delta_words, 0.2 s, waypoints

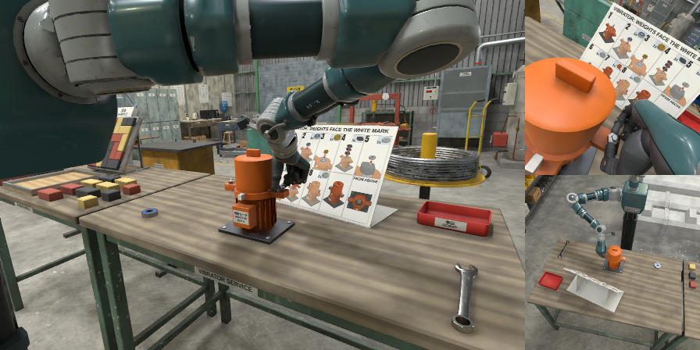R 41 219 731, -18 98 12, 55 0 84, 7, tips 18 30 107, 18 60 108, 6 43 75, -10 40 66, -21 39 60. Base. Camera 1190, -1 23 97, 100 4 0

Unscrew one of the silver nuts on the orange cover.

R right 0 close 7t500505497i501495497m500500498r500500499l500500499 B500500500
